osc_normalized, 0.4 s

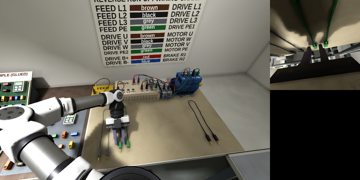R 512 41 21, -70 -3 -71, 4 -100 0, 26. Base. Head -6 43. Camera 252 -8 609, 72 -7 -69, -10 -100 0

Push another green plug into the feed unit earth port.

[-0.029, -0.003, -0.021, 0.000, 0.000, 0.000, 0.99, 0.000, 0.000, 0.000, 0.000, 0.000]
